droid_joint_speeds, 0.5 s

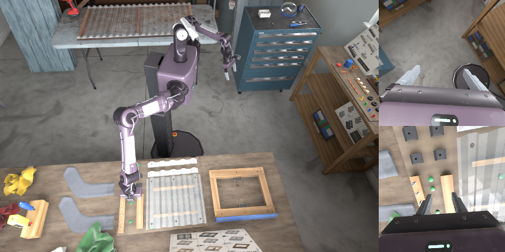R joints 56 130 -120 85 -35 26 -54, -50 -682 99, 0 1 -100, 96 28 0, 49. L joints 89 110 -96 132 -63 -4 90, 358 384 198, 35 -13 -93, -34 -94 0, 110. Torso joints 789. Base. Camera 332 -1010 1404, -12 56 -82, 97 23 2

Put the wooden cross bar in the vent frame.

[0.00, 0.00, 0.00, 0.00, 0.00, 0.00, 0.00, 0.55, 0.00, 0.00, 0.00, 0.00, 0.00, 0.00, 0.00, 0.00, 0.000, 0.028, 0.012, 0.124]
